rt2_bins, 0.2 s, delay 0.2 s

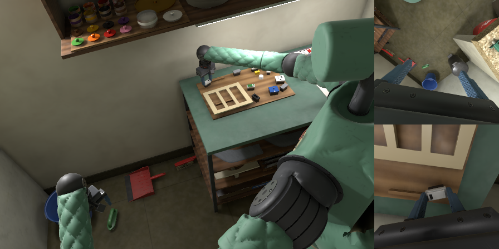R 918 -475 868, 1 0 -100, 21 98 0, 45. L 649 501 1093, 0 0 -100, 0 100 0, 110. Base. Camera 16 539 2076, 49 -43 -76, -76 -64 -12

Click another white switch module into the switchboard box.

0 117 114 155 128 128 138 174 128 128 128 128 128 128 0 128 128 128
